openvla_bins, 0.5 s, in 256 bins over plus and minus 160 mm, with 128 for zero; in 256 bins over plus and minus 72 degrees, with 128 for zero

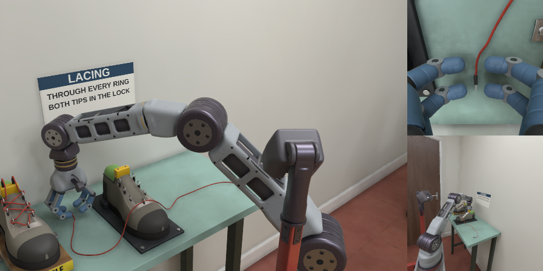R -373 219 1145, -2 91 42, -75 26 -61, 20, tips 19 -18 130, 18 18 131, -18 18 130, -18 -18 130. Base. Camera 697, 2 -91 -41

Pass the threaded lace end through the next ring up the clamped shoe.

132 143 129 126 129 126 41 128 128 128 128 128 128 128 128 128 128 128 128 128 128 128
